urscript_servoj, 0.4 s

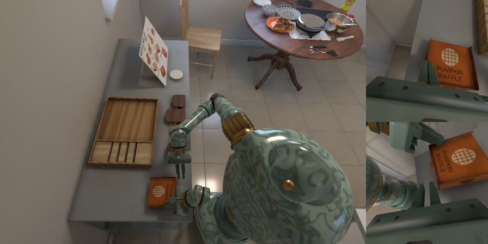R joints -28 53 13 132 -112 75 -65, 287 -241 75, 18 71 -68, 89 -40 -19, 13. L joints 50 -4 -83 101 43 -112 -79, 395 -142 70, 60 -24 -76, -41 -91 -4, 1. Torso joints 352. Base. Camera 437 46 1049, -24 -50 -84, -92 38 4
servoj([-0.4834, 0.9197, 0.2209, 2.3026, -1.9498, 1.3119, -1.1365]) # right
rq_move(225) # right
servoj([0.8700, -0.0700, -1.4473, 1.7613, 0.7471, -1.9569, -1.3774]) # left
rq_move(253) # left
set_torso([0.352])
set_base([0.000, 0.000, 0.0000])

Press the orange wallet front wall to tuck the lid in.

servoj([-0.7289, 0.7885, 0.5391, 2.3265, -1.7613, 1.2874, -1.4683]) # right
rq_move(118) # right
servoj([0.8568, -0.0372, -1.5307, 1.7886, 0.5986, -1.8939, -1.3293]) # left
rq_move(255) # left
set_base([0.000, 0.000, 0.0001])
